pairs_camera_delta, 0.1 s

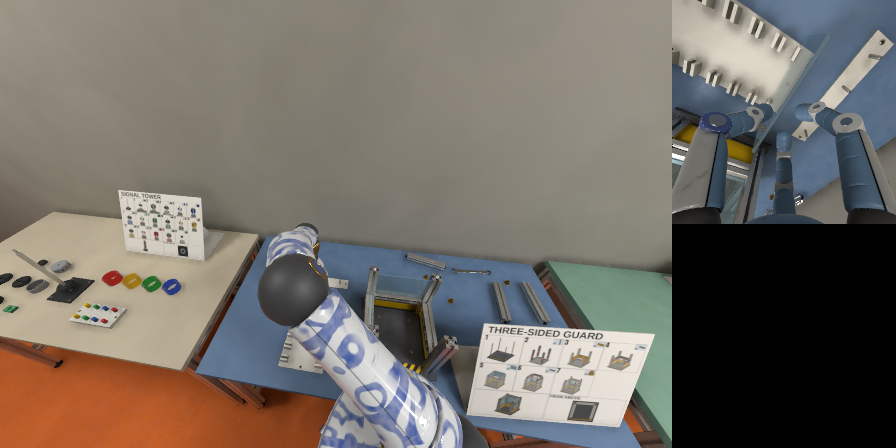R -85 219 800, 0 74 67, 15 -67 73, 28, tips 0 -22 147, 19 11 147, -19 11 147. Base. Camera 853, 0 -74 -67

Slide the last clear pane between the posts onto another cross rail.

position x=+1 y=+12 z=+11 rotation rx=+0.5 ry=+0.2 rz=+0.1 grip=-7 thumb thumb_x=+0 thumb_y=+4 thumb_z=+0 index index_x=-4 index_y=-2 index_z=+0 middle middle_x=+3 middle_y=-2 middle_z=+0 | base forward=+0 left=+0 turn_left=+0.0
